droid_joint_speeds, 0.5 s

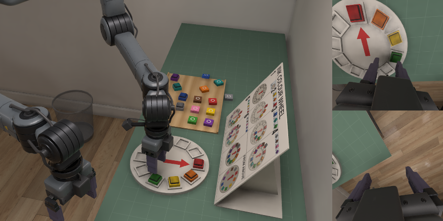R joints -14 -1 3 112 -1 -97 -2, 350 -259 957, 0 0 -100, 0 -100 0, 94. L joints 5 1 -31 79 -24 -82 60, 381 37 864, 0 0 -100, 11 -99 0, 46. Torso joints 643. Base. Camera 790 -589 1641, -41 68 -61, 85 53 2

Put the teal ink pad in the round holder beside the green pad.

[0.01, 0.00, 0.00, 0.00, 0.00, 0.00, 0.00, 0.00, -0.50, 0.14, 0.53, 0.53, -0.08, -0.04, -0.08, 0.51, 0.000, 0.000, 0.000, 0.000]
